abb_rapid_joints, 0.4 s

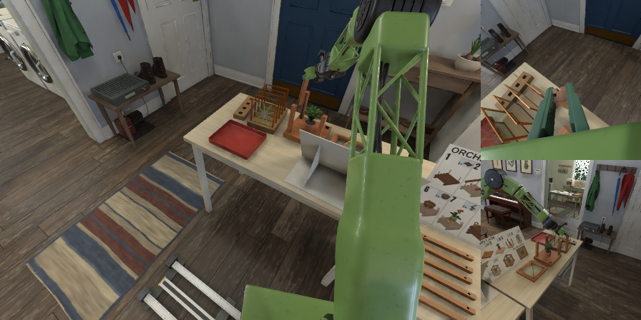R joints 1 49 82 91 22 71, 1159 76 1021, 71 36 -61, 45 -89 0, 19. Torso joints 635. Base. Camera 19 209 1556, 68 13 -73, 18 -98 0
MoveAbsJ [0.7,48.9,82.1,90.9,21.6,71.5], vmax, fine, tool0;
g_MoveTo 18.9;
Set_torso [634.8];
Set_base [0.0,0.0,0.0];

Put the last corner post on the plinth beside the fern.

MoveAbsJ [6.7,49.9,80.5,79.2,41.1,70.1], vmax, fine, tool0;
g_MoveTo 0.1;
Set_base [0.0,0.1,0.0];
